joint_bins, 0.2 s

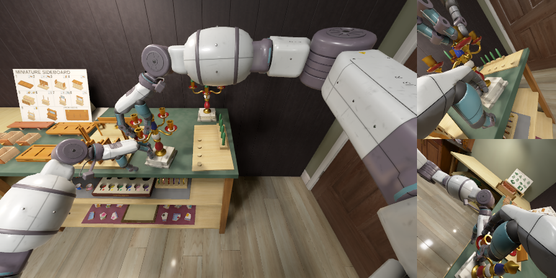R joints 130 37 -99 98 110 -51 -20, 732 7 227, 1 0 -100, 25 97 0, 23, tips 22 36 153, 34 80 154, 9 80 154. L joints 65 29 -31 94 79 -65 -41, 769 41 43, 13 -34 -93, -30 88 -36, 61, tips 22 -17 153, 30 -99 154, 6 -99 154. Torso joints 417. Base. Head -24 40. Camera 217 -35 560, 71 -32 -63, -41 -91 0

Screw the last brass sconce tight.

113 119 148 105 154 91 54 50 127 129 128 128 129 128 128 128 128 128 128 128 128 128 128 128 124 128 128 128 128 128 128 128 128 128 128 128 128 128 128 128
